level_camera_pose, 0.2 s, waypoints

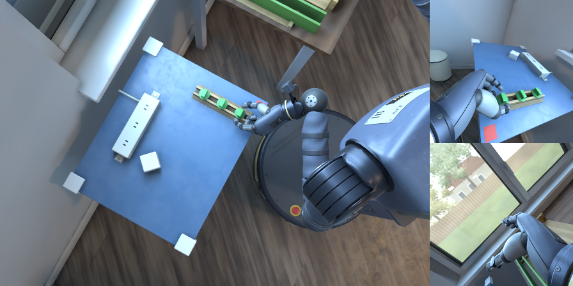R 259 882 569, -98 10 -18, -19 -13 97, 96, tips 15 -12 123, 21 106 124, 4 106 125, -13 107 122, -28 104 102. L 89 1170 208, -68 63 37, 48 0 88, 21, tips 15 -22 124, 15 -73 125, 6 -43 74, -10 -40 66, -21 -39 59. Base. Camera 1210, 1 99 10, 100 -1 0
R565721392402510482481487597096t500500500i500500500m500500500r500500500l500500500 L522793302432563537548500588021t500500500i500500500m500500500r500500500l500500500 B500500500

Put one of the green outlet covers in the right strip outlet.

L522792302432564537548500588018t500496500i500504500l500499499
